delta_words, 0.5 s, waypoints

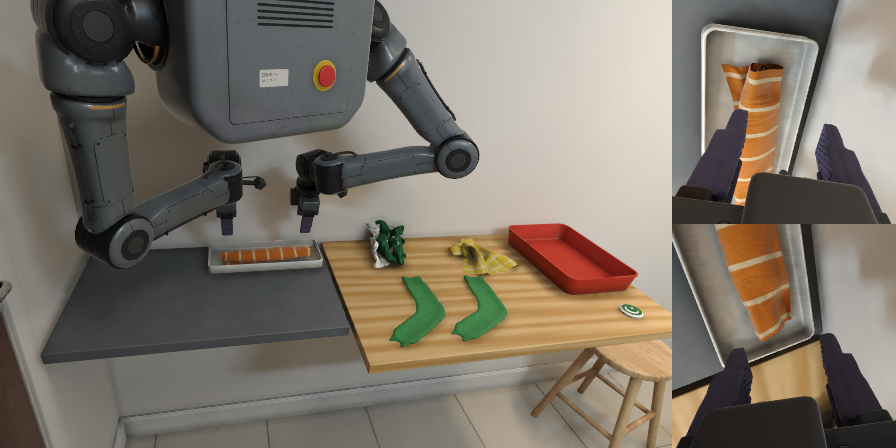R -50 549 1116, -9 92 38, -20 -40 90, 55. L -255 549 1071, -9 92 38, -20 -39 90, 55. Base. Camera 687, 3 45 89, 100 -8 0

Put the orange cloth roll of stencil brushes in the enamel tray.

done
